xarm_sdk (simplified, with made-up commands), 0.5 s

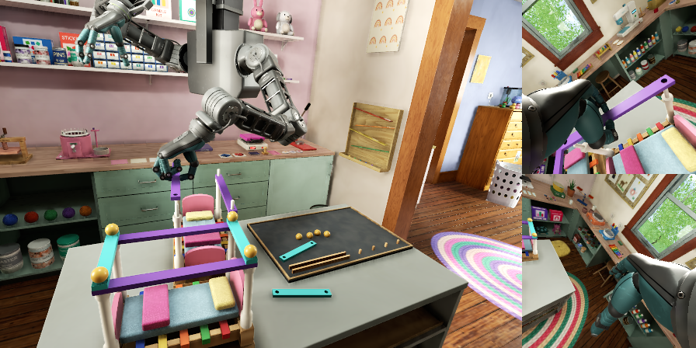R 544 49 517, 0 0 -100, 100 0 0, 96, tips 15 -12 123, 21 106 124, 4 106 125, -13 107 122. L 582 379 239, 2 -2 -100, -77 63 -3, 8, tips 18 -31 106, 18 -62 108, 6 -45 62, -10 -43 56. Base. Camera 1006 909 507, -79 -51 -34, -56 82 6
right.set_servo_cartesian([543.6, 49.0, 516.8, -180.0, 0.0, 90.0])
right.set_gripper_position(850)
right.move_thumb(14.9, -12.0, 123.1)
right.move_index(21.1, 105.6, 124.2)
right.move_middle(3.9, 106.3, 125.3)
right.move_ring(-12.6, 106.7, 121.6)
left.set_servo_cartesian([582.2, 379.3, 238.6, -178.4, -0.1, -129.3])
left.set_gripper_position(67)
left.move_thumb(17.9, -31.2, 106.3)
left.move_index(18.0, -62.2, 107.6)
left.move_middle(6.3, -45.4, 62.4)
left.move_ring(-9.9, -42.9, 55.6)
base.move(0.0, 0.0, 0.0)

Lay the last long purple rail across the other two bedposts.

right.set_servo_cartesian([543.7, 49.0, 516.8, -180.0, 0.0, 90.0])
left.set_servo_cartesian([582.7, 379.7, 231.0, -177.5, 0.7, -128.5])
left.set_gripper_position(0)
left.move_thumb(18.4, -34.7, 104.2)
left.move_index(18.8, -57.5, 105.6)
left.move_middle(6.3, -45.4, 62.3)
